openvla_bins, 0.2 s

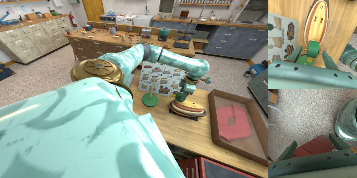R 105 798 293, -25 87 42, -25 -48 84, 110. L 315 39 584, 1 67 74, -35 70 -62, 70. Base. Head 69 48. Camera 1482, 0 -66 -75

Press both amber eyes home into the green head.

128 128 128 128 128 128 255 128 132 131 128 128 128 163 128 128 128 128 128
